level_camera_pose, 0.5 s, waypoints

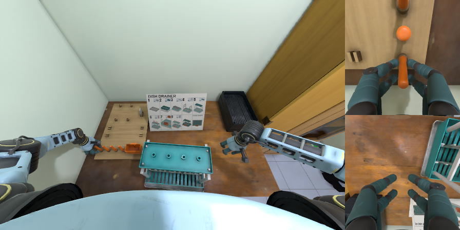R 308 626 200, 0 100 0, -100 0 -6, 22, tips 19 -19 131, 19 19 131, -19 19 131, -19 -19 131. L -526 787 257, 1 100 0, 0 0 -100, 15, tips 19 17 131, 19 -15 131, -19 -18 131, -19 16 131. Base. Camera 835, 0 82 57, 100 0 0
R577656300500600500400500494022t500500500i500500500m500500500r500500500 L369697314501600500500500400015t500500500i500500500m500500500r500500500 B500500500

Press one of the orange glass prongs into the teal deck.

Rt500500499i500501500r500499500 L369698314500600500500500400010t500498500i500502500m500509500r500489500
